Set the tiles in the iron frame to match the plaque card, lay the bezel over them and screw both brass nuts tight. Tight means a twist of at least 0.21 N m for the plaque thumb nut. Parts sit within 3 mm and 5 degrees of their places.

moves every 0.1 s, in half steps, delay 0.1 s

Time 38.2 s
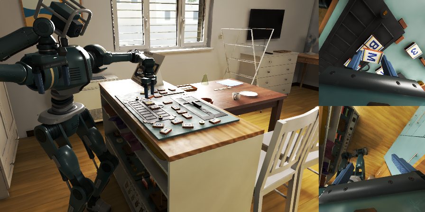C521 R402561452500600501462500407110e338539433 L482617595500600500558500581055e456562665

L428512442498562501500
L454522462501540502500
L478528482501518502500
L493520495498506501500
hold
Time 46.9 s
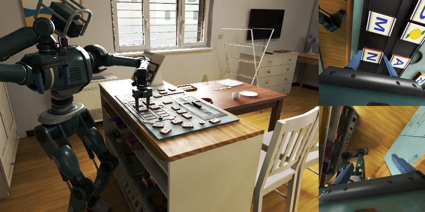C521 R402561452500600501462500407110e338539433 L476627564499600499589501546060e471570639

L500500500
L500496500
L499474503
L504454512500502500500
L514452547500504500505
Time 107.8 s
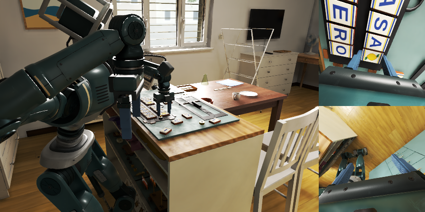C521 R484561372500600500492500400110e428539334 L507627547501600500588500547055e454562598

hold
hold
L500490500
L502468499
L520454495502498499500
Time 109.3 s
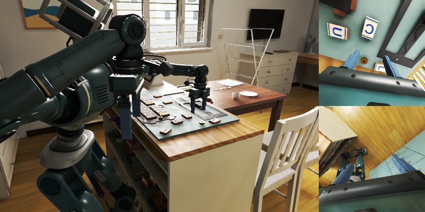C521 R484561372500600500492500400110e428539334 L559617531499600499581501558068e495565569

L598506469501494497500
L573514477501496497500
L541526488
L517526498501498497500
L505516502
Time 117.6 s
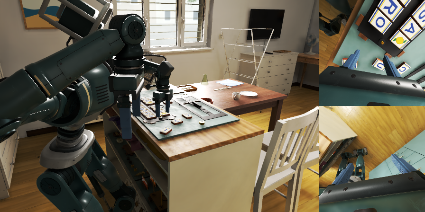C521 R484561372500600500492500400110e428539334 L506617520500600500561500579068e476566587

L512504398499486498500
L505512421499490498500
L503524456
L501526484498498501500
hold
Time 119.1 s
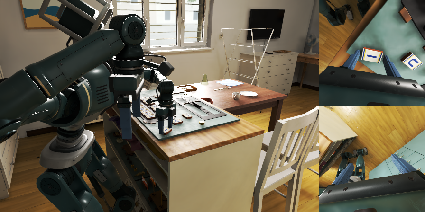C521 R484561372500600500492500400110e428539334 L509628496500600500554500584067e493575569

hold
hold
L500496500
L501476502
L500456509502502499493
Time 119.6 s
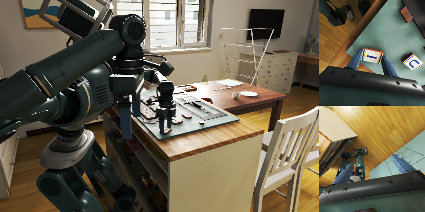C521 R484561372500600500492500400110e428539334 L508627496499600499554501584055e493575569

L497448539500506500504
L497452575500510500500
L493470602500512500500
L488490615500514500500
L480500617501516502500
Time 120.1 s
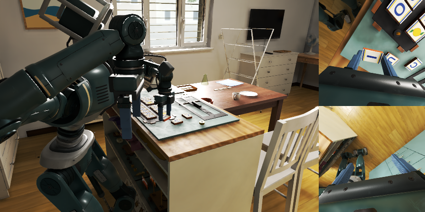C521 R484561372500600501492500400110e428539334 L506617517500600499561500579055e478567586

L477500614501516502500
L471500611500516500500
L465502609500516500500
L457502606500516500500
L454500604500516500500
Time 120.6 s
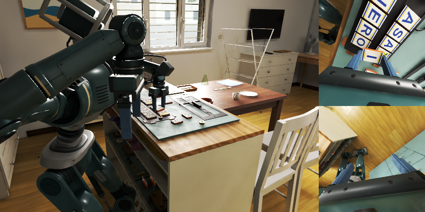C521 R484561372500600501492501400110e428539334 L499617544500600499571500570055e453560599

L450500601501516502500
L444500598501516502500e377464499
L437502597500518500500e377468486
L433500594502518499500e377466477
L426500593502516499500e382466465
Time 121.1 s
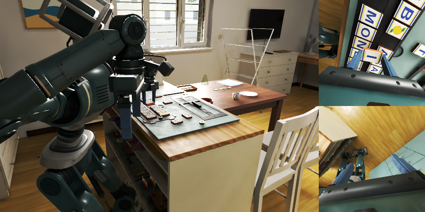C521 R484561372500600500492500400110e428539334 L481617573500600500582500557055e412548598

L423502588500516500500e392472458
L423504579500516500500e408478454
L430510566500514500500e428484458
L453520544e458490474
L479528520501504502500e486500494
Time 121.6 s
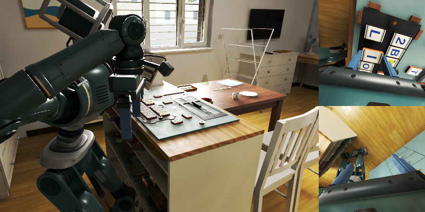C521 R484561372500600501492500400110e428539334 L462618591500600500588500547055e392543589

L494522505e504502503
hold
L500500500
hold
L500500500
L500504500
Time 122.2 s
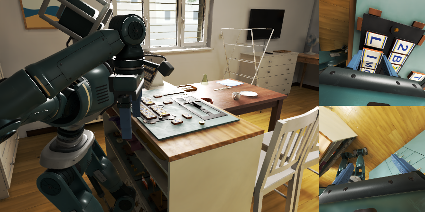C521 R484561372500600500492500400110e428539334 L461622592499600501589500546055e391543588

L500508500499500498500
L500514500
L500518500
L500516500
L500512500
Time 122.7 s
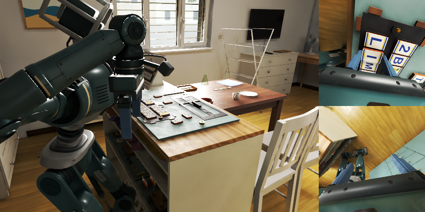C521 R484561372500600500492500400110e428539334 L461625592500600500589500546055e391543588

L500508500
hold
hold
L500502500500500500514
L500502500502500499511
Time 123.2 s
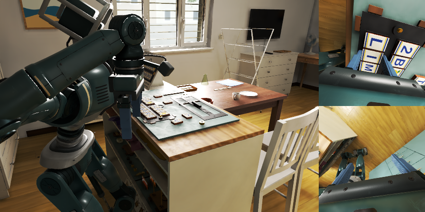C521 R484561372500600500492500400110e428539334 L461626592500600500589500546055e392543589

hold
hold
L500494500
L502474499
L505450497500504500500
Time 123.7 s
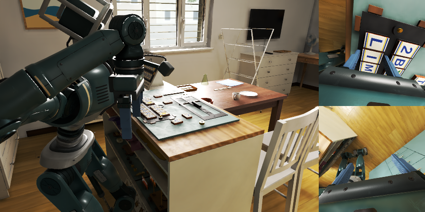C521 R484561372500600500492500400110e428539334 L461626592500600501589499546066e392543589

L526430485500512500500e504500503
L553424467498520501505e533508521
L581446448498532501500e577514542
L600476436500540500500e611524552
L610494429500542500497e631534551
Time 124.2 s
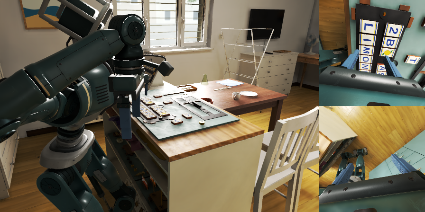C521 R483561372500600500492500400110e428539334 L474610584500600500596500529071e405545596

L612498428500542500500e640540539
L614498427500544500500
L612498428500544500500
L612500428499542498500
L612500428501542497500
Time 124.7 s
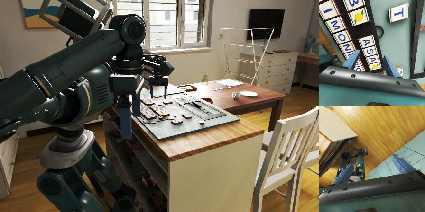C521 R484561372500600500492500400110e428539334 L505609565499600500599501489068e443557601

L612500428501544497500
L612498428499544498500e625526451
L614498427499542498500e621522437
L612498428501542497500e612516428
L603500433502540499500
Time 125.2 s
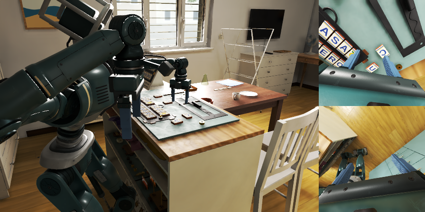C521 R484561372500600500492500400110e428539334 L532609549500600500590500456068e471564591

L594498442501536497500
L572498455499528498500
L546500472499518498500
L525500487501508497500
hold
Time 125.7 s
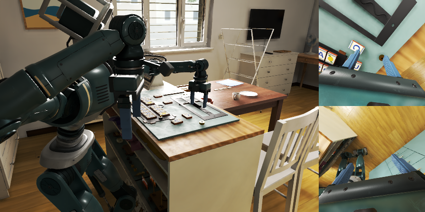C521 R484561372500600500492500400110e428539334 L554609535499600500573500432068e491565574

hold
L498500501500500500500
hold
B497503497
B493508492
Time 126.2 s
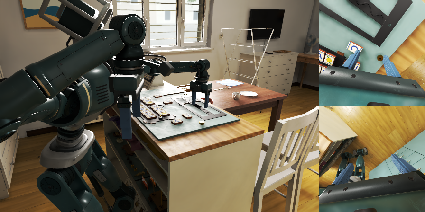C521 R483561372499600501492501400110e427539335 L555610535500600500572500431068e492565573

B488515486
B483520481
B479525476
B475529472
B473533468
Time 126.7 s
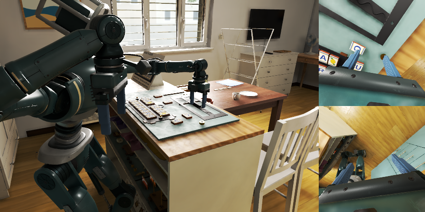C521 R467561380500600501484501401110e409539346 L551610536500600500567500426068e491565579

B471536466
B470537464
B469538463
B470537464
B471535466
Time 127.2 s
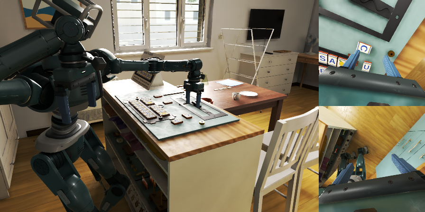C521 R441561395500600501471500404110e379539369 L545609539500600500556500417068e491565589

B473532469
B476529472
B479525475
B483520480
B488515486
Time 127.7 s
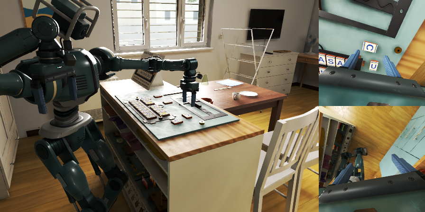C521 R424561408500600500463500407110e361539386 L541609541500600500548500413068e492565596

B493509492
hold
hold
L499514498 B500500500
L499528503
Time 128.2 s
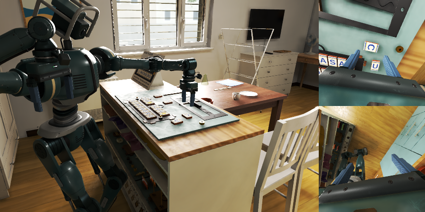C521 R421561411500600501461500408110e356539392 L540610542500600500547500412068e493565598

L497542504
L498548501
L500542500
L500530500
L500516500
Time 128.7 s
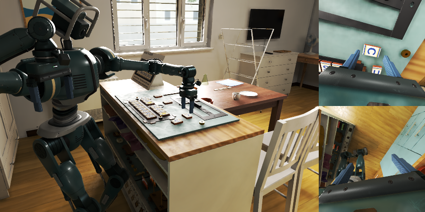C521 R421561411500600501461500408110e356539393 L540621543500600500547500412068e492569599

hold
hold
hold
L500510500500498500500
L500522500
L500528500
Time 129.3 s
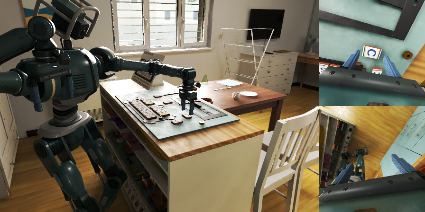C521 R421561411500600501461500408110e356539393 L540623543500600500547500412068e492570599

L501526502
L501518502
L500512500500500500482
hold
hold
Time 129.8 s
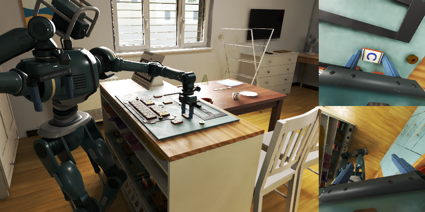C521 R421561411500600501461500408110e356539393 L540628543500600500547500412059e491572599

hold
L500496500
L498476501500498500493
L492454506500494500504
L469448527500472500500
L438456551500446500500
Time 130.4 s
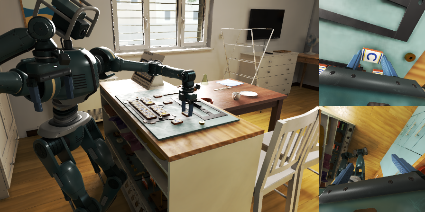C521 R421561411500600501461500408110e356539393 L539623543500600500549500413055e491570600

L416476569498426501500
L404494577499416503500
L399500580499412503500
L397502581501410502500
L397502581501410502500
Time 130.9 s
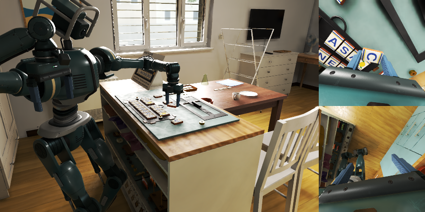C521 R421561411500600501461500408110e356539393 L515617562501600500595499468055e473565628

L399502580499412503500
L404502577499416503500
L417504566499426503500
L444516544499450503500
L470526521501474502500
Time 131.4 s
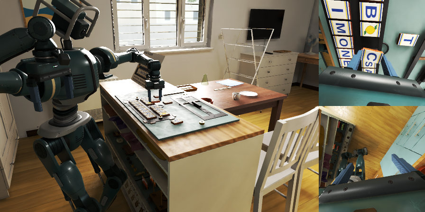C521 R421561411500600501461500408110e356539393 L492618579501600500593499535055e452555642

L488520508
hold
hold
hold
L505510502
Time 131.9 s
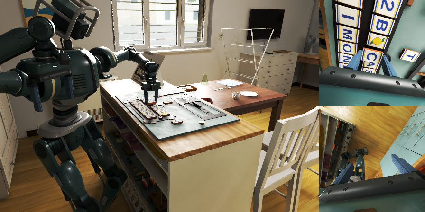C521 R421561411500600501461500408110e356539393 L488621582500600500589500546055e448553643

L511518504497498499500
L508522503
L503518501
L500516500
L500514500
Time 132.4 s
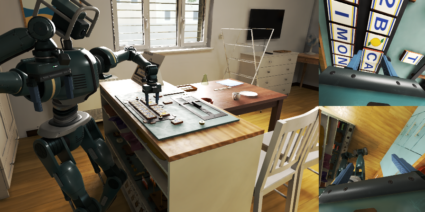C521 R421561411500600501461500408110e356539393 L489626583501600499589500547055e449553643

hold
hold
hold
L500502500500500500514
L500502500500500500511
hold
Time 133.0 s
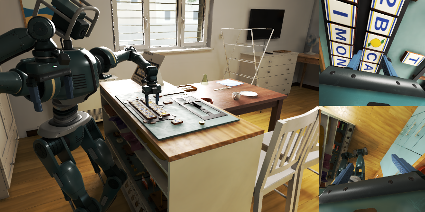C521 R421561411500600501461500408110e356539393 L489627583501600500588499547059e449554643

hold
L502488499
L502464499
L522442500500500500474
L556434501
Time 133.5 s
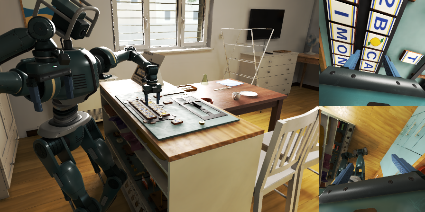C521 R421561411500600501461500408110e356539393 L490624583501600500588499547066e448553643

L592448501500502500500
L618474499
L630494500
L636500499502500499500e580532446
L636500499502502499500
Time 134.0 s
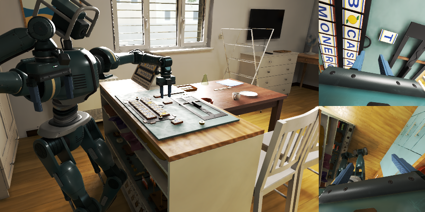C521 R421561411500600501461500408110e356539393 L514613583500600499589500546040e462560637

L637498501
L630502500
L621500500
L601500501
L574500501503500496500
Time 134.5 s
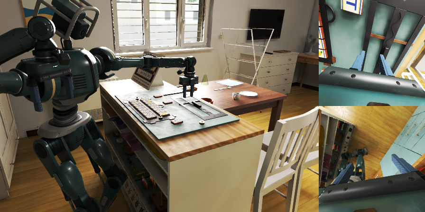C521 R421561411500600501461500408110e356539393 L550613584499600499589502545040e485565613

L544500503
L519500502
hold
hold
L501502502
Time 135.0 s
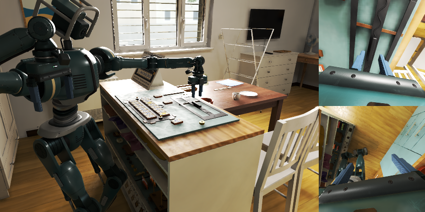C521 R421561411500600501461500408110e356539393 L558613584500600500589500545040e488565608

L503508501503500501500
L504516498506500499500
L503530496508500498500
L501546497
L499548498
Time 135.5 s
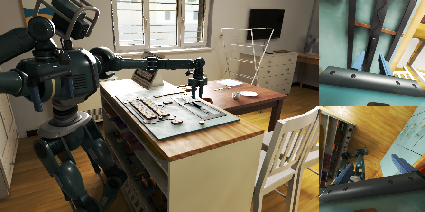C521 R421561411500600501461500408110e356539393 L559617584500600504589498545040e488566607

L500538500
L500524500500500500500
L500518500
L500510500
hold
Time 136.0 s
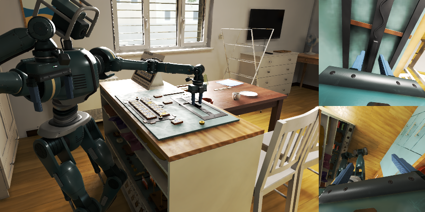C521 R421561411500600501461500408110e356539393 L559626584500600504589498545040e488570607

L500500500
L500500500500500500467
hold
hold
hold
